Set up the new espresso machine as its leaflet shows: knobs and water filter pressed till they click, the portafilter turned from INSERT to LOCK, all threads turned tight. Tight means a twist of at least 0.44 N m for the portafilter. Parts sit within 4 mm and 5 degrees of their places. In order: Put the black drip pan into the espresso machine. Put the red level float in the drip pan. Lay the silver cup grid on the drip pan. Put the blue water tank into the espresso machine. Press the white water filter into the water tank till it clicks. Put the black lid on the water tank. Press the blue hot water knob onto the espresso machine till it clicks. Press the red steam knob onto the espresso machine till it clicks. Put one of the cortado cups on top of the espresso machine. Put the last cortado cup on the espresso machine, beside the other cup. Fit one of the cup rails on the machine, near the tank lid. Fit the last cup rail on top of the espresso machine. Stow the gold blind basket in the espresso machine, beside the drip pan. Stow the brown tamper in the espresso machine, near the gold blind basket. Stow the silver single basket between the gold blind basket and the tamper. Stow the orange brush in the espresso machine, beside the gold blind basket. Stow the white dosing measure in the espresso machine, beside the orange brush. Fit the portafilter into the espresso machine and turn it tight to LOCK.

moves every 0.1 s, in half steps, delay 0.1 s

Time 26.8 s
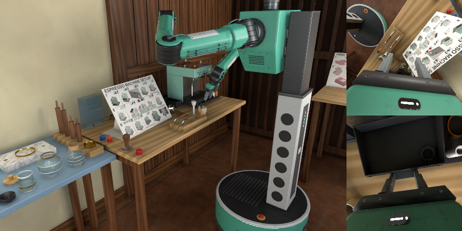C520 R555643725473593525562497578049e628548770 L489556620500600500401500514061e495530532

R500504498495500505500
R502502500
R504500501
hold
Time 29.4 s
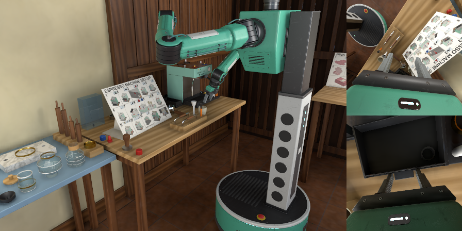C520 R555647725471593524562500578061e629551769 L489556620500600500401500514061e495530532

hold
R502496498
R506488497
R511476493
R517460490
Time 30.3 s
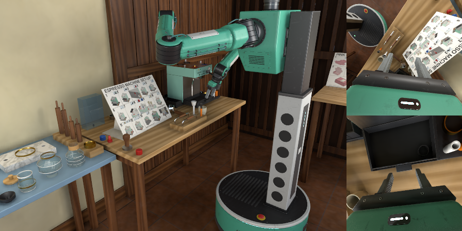C520 R559638722471593524562500578061e631546771 L490556620500600500401500514061e495530532

hold
R522462517497498496500 L492530467492520503470
R542424534493498493500 L480560435483542504500
R551404543491500491500 L474574418481550506500
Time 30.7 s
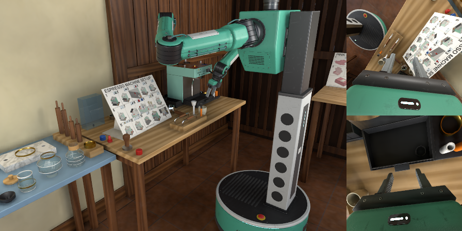C520 R561633725472594522562500579061e633544772 L488561616499600496403500524038e496530531

R551408541491500491500 L470574420483550510500
R551408543493500491500 L466576423482552512500
R551410545493500489500e575428514 L461574426482552512500
R551408545493500489500 L457574430484552514500
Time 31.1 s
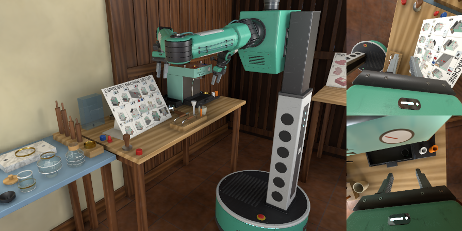C520 R571614733478596516562500579061e650529778 L481577600489598485418500558031e505528518

R549406543491502489500 L452574433486552516500
R551408541491502489500 L447574441486552516500
R551408543493500491500 L440574446488552519500
R551408545493500491500 L431574455490552519500
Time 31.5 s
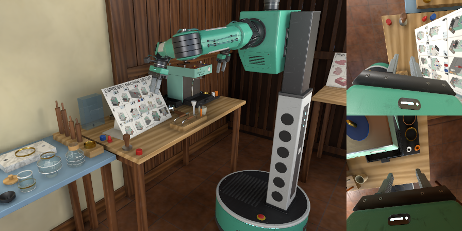C520 R581595742486598511562501578061e667517779 L470593586473595482446500584031e512524509

R551408543493500489500 L426570462493550519500
R551408543491500489500e563470484 L421570468495550520500
R551408543491500489500 L419570473497550520500
R549408545493500489500 L416568479499548520500
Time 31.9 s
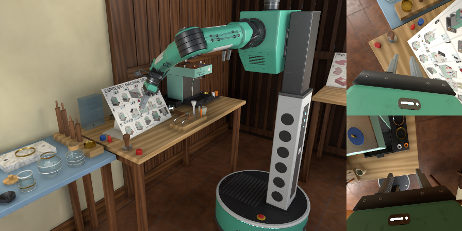C520 R593573753493600504562501578061e686510775 L452611577453588492484500599031e516521506

R549412543493500489500 L415566483499546520500
R544422536493502491500 L415564485501546520500
R535438529495502493500 L415564487504546519500
R520464517 L420560492506540517500
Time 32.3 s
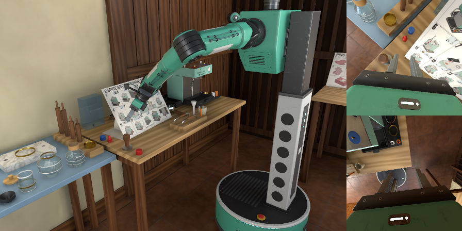C520 R600558759498600500563501578061e693509773 L437623573443582508514501599031e514524508

L428558499506532515500
R502498500500500498500 L445548505503520508500
L461536509501510504500
L479516507
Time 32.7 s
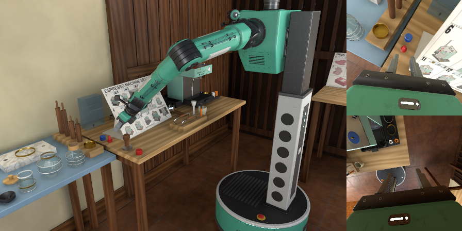C520 R602555761500600499563501578061e695508772 L423635573440577521535500594031e511533512

hold
hold
hold
L487514506
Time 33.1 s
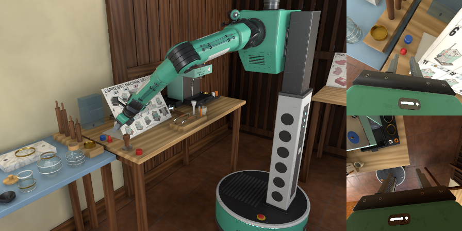C520 R602555761500600499563501578061e694508772 L421637573440577522535500594031e509535514

L472528511502500500500
R502500500 L468536514e477534535
L468534512e477530537
L474528511e482528534
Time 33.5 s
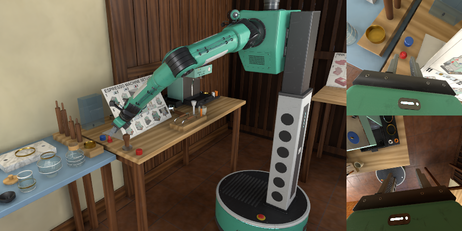C520 R602556761500600499563501578061e694508772 L415644576440577523535499594031e505542520

L481522506500498502500e488524527
L485518504
L489514505
L494506503
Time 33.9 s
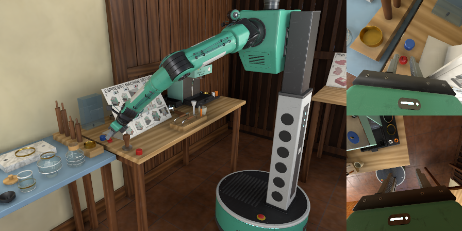C520 R602555761500600499563501578061e695508772 L411648577439576522534500594031e504545524

L498500502
hold
hold
L504498501500500500469
hold
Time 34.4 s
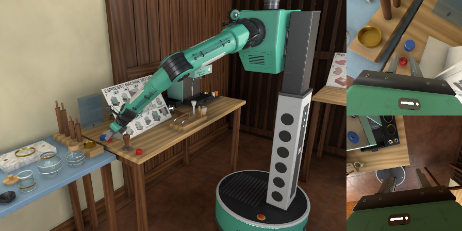C520 R602555761500600499563501578061e695508772 L411649577439576522534500594031e503546525

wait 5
L502498498
hold
L501498496
hold
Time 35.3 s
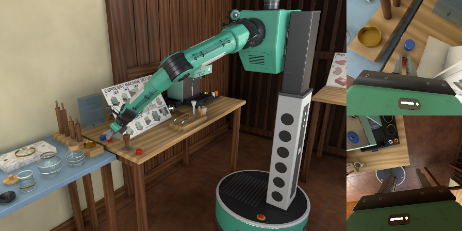C520 R602555761500600499563501578061e695508772 L411649577439576522534500594012e503546525

hold
hold
L504474501
L506446499
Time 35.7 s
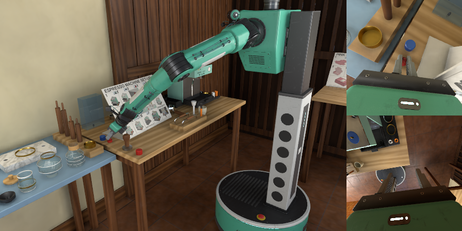C520 R602555761500600499563501578061e695508772 L411649577440576522534500594012e503546525

L519420496
L533408494
L545398492
L554396491
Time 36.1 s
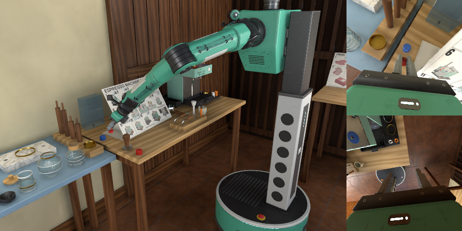C520 R602555761500600499563501578061e695508772 L415632576439576522534500594012e506537518

L560396492
L561400496500502500500
L566404504
L571410515500504500500
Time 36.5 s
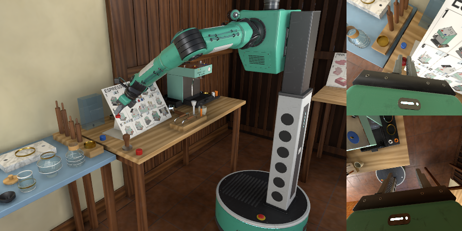C520 R602555761500600499563501578061e694508772 L426611575439576522535500594012e515523507

L577418530
L583430545502504498500
L585446559500506498500e515492490
L586462571500506500500e505506495
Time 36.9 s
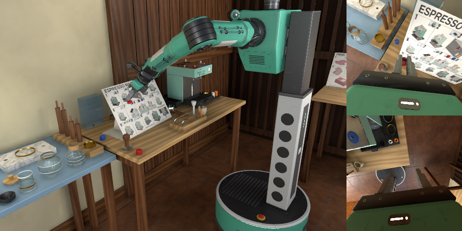C520 R602555761500600499563501578061e694508772 L442595582440576524537499593012e523513500

L582478581500506500500
L578494585500508500500
L575504590500508500500
L573510590500508500500
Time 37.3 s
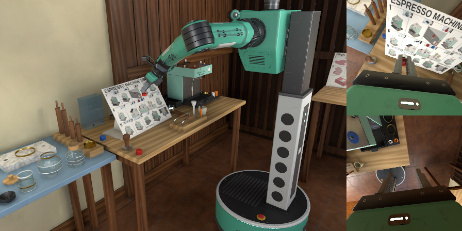C520 R602555761500600499563501578061e694508772 L459592599441576527541500591012e522516502

L573512592500508500500
L573514592502508500500
L573514590502506500500
L573514590500506500500
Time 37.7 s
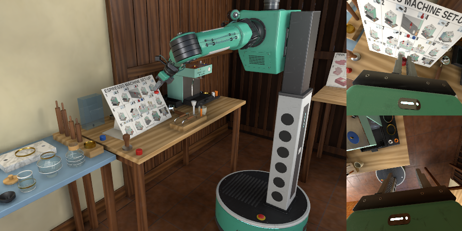C520 R602555761500600499563501578061e694508772 L476595621443576531547499589012e508530514

L571512590500508500500e445564584
L571512592500508500500
L571512592500508500500
L573514590500508500500
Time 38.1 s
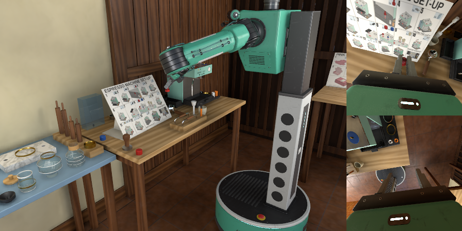C520 R602555761500600499563501578061e694508772 L488598638444576533551499586012e500540527

L571514590500508500500
L571514590500506500500
L573514590500506500500
L573512590500508500500
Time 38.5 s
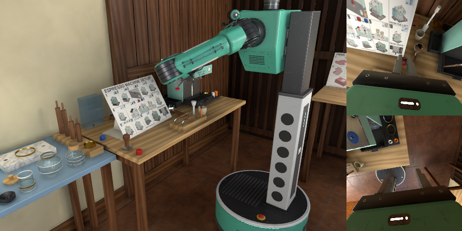C520 R602556761500600499563501578061e695508772 L505601660446576536555500583012e492559557

L571512590500508500500
L571512590500508500500
L573514590500508500500e508524626
L573514590502508500500e501490633
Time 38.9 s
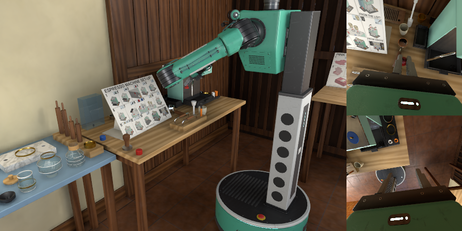C520 R602556761500600499563501578061e695508772 L520604679448576539560500580012e493567583

L571512590502506500500e497462637
L571512590500508498500e504448640
L569516590500508498500e513440637
L567520587500510498500e527456622
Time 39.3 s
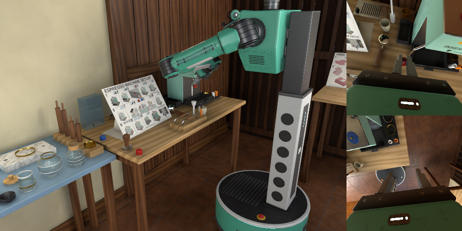C520 R602556761500600499563501578061e695508772 L533607697450576541563500577012e493561606

L563524589500510500500
L561532589500512498500e547494593
L557542590500514498500e549490589
L551546591500516500500
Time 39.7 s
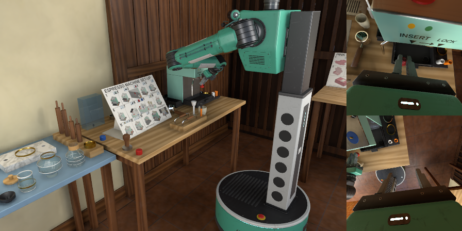C520 R602556761500600499563501578061e694508772 L547615719454576545570500572012e503555634

L545554588500518500500
L540562584500518498500
L530566577502518498500
L524568566502518498500
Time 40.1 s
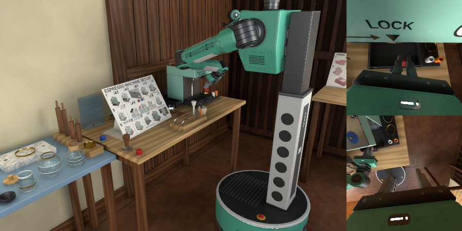C520 R602556761500600499563501578061e694508772 L555626735459577549577500564012e512557643

L514558548502516498500
L508544531500512500500
L502526514
hold
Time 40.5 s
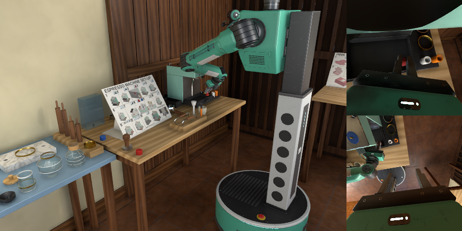C520 R602556761500600499563501578061e694508772 L558637745464576554583500556012e520562649

hold
hold
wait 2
L501498496
R501498496 L499498496
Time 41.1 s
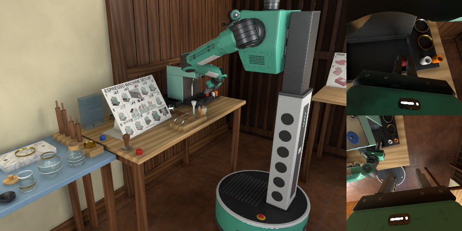C520 R602556761500600499563501578061e694508772 L558638745464576554583500556012e521562649

L499498496
hold
hold
L500500498
L502504496500500498500
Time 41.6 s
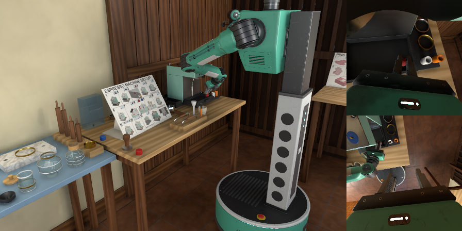C520 R602556761500600499563501578061e694508772 L557638745464576554583500556012e520562649

L504508497
L502508496
L502508498
L500508498
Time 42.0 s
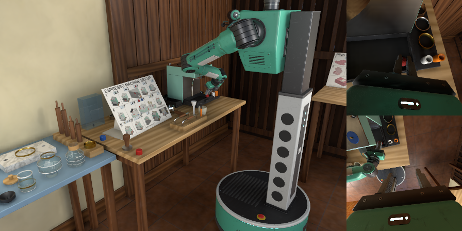C520 R602556761500600499563501578061e694508772 L558640745465577554583499556012e521563648

L500508498
L498508498
L500508498
L500510498
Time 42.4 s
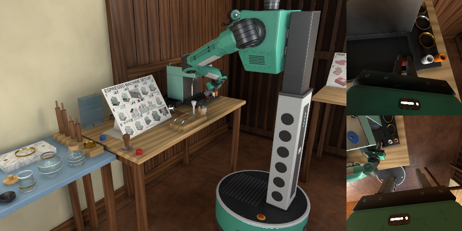C520 R602555761500600499563501578061e694508772 L558641745465577554583499556012e521564649

L500498498
hold
hold
hold
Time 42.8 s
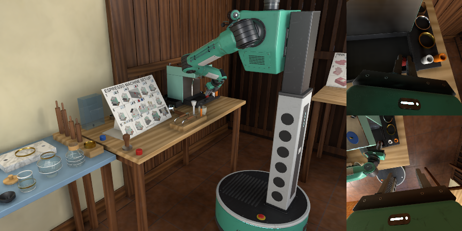C520 R602556761500600499563501578061e694508772 L558641745465577554583499556012e521564649

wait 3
L500500498
L500502498
hold
L498502498
L498504498
L497504496
L499504496
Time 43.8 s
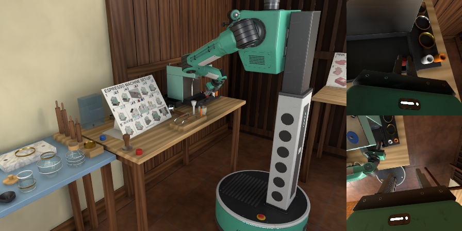C520 R602556761500600499563501578061e694508772 L558641745465577554583499556012e521564649

L499504494
L501506496
L502506496
hold
L500508498
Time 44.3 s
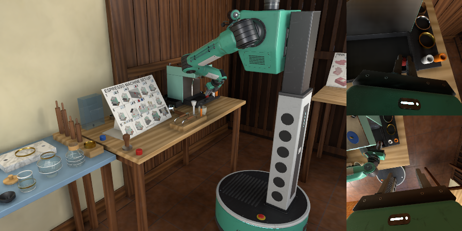C520 R602556761500600499563501578061e694508772 L558641745464576554583499556012e521564649

hold
L500512498
L500514498
L500498498500500500500
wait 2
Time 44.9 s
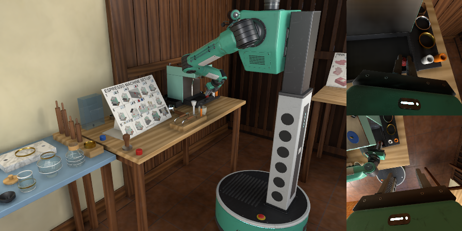C520 R602556761500600499563501578061e694508772 L558641745465576554583499556012e522564649

hold
hold
hold
hold
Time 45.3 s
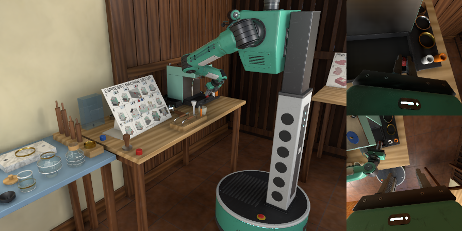C520 R602556761500600499563501578061e694508772 L558641745465576554583499556012e521564649

L500500498
L500504498
L500506498
L500506498498500498500
hold
L501504496
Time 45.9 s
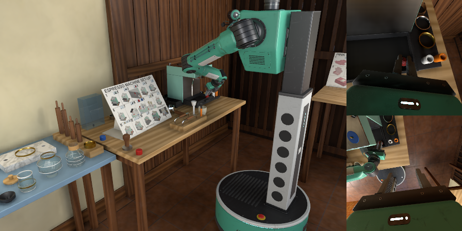C520 R602556761500600499563501578061e694508772 L558641745465577554583499556012e521564649

hold
L500504498
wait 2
L504504497
hold
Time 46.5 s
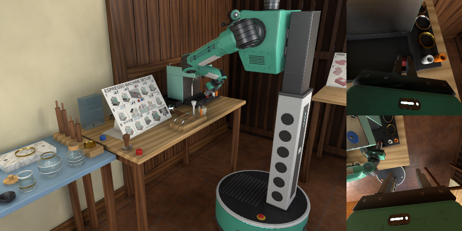C520 R602556761500600499563501578061e694508772 L558641745465577553583499556012e521564649

hold
L503506494
L503504492
hold
L501504494
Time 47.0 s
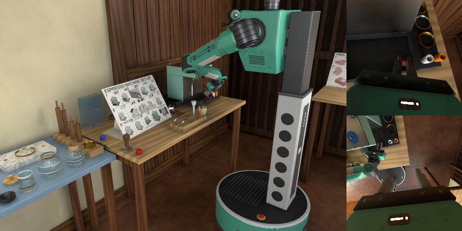C520 R602556761500600499563501578061e694508772 L558641745465577554583499556012e521564649

L497506496
hold
L496504498500500500500
L494504499
L494504501
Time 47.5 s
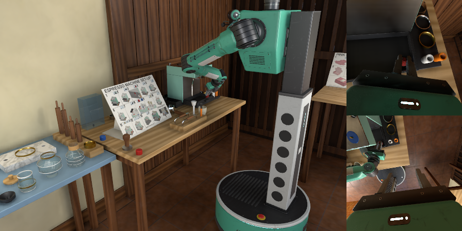C520 R602556761500600499563501578061e694508772 L558641745465577554583498556012e521564648

L494504503
L502502500
L505498495
L505502495
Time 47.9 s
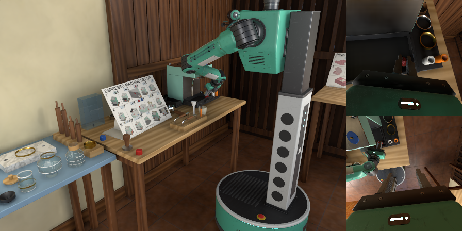C520 R602556761500600499563501578061e694508772 L557642745465577553583499556012e521564649

L501504496
L500506498
L500506498
L500508498
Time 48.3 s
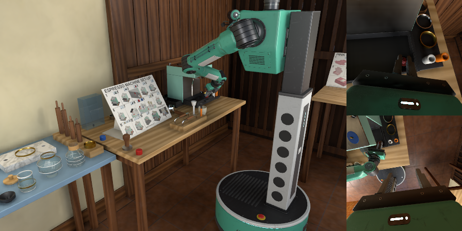C520 R602555761500600499563501578061e694508772 L558643745465577554583499556012e522565649

L500510498
L498510498
L499510496498500500500
L498508498
L499506496500500502500
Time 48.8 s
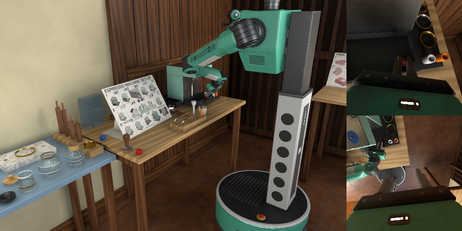C520 R602556761500600499563501578061e694508772 L558643745464576554583499556012e522565649

hold
L500498498
hold
hold
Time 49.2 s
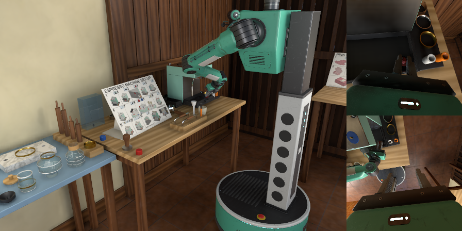C520 R602556761500600499563501578061e694508772 L558643745463575555583500556012e522565649

hold
hold
L498498498500500500513
hold
hold
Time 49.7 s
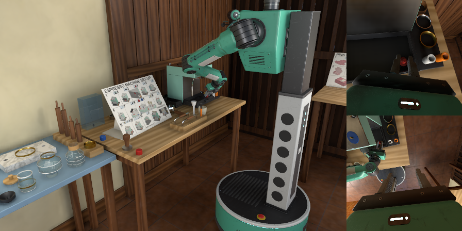C520 R602556761500600499563501578061e694508772 L558643745464576554583500556025e522565649

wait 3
L502498496
L505488491
L510478481
L515464474e485468506
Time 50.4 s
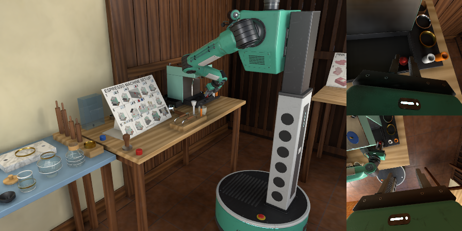C520 R602556761500600499563501578061e694508772 L558641744464576554583500556025e522564649

L522456469e484456512
L517466476e489468509
Le498490504
hold
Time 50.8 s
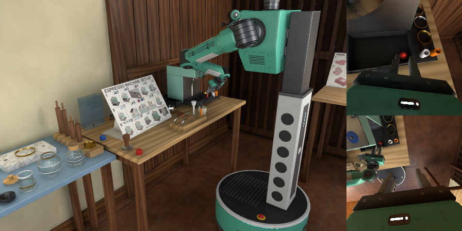C520 R602556761500600499563501578061e694508772 L562635739464576554583500556025e519558650

hold
R501498496500500500485 L481476463497498496500
R501498496 L459454430491498493500
L446444414489498493500
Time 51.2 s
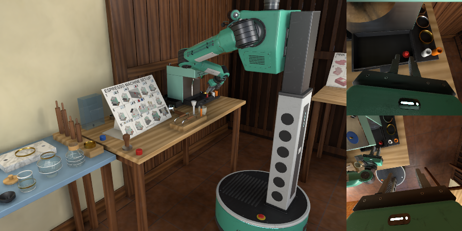C520 R602556761500600499563501578046e694508772 L558630733465578552583499557025e512554645

L448444415489498493500
L448444415487496492500
L448444415487496492500
L448444415487498492500
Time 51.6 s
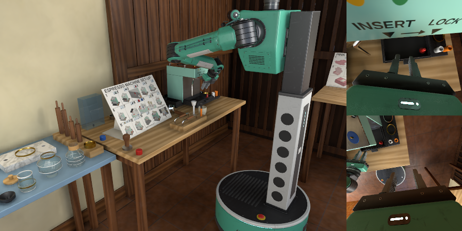C520 R602556761500600499563501578046e694508772 L548620717468584545582500558025e501546635

L448444415487498490500
L449444413487496490500
L449444413489496493500
L449444413489498493500
